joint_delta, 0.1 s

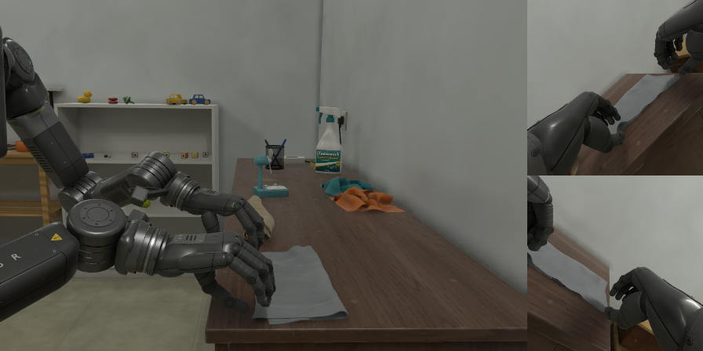R joints 25 31 -50 112 -26 -59 67, 525 -121 836, 59 2 -81, 81 2 59, 20, tips 15 29 124, 21 64 125, 4 65 126, -12 64 122, -28 67 109. L joints 21 22 -40 112 -5 -55 37, 512 62 834, 45 -12 -89, -85 24 -47, 20, tips 15 -29 124, 21 -64 125, 4 -64 125, -13 -65 122, -28 -66 110. Torso joints 277. Base. Camera 519 -664 1108, 4 98 -18, 100 -3 1

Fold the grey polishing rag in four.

R524550500542615500449499t500500500i500500500m500500499r500500500l500500500 L534531491519593476463499t500500500i500500500m500500500r500500500l500500500
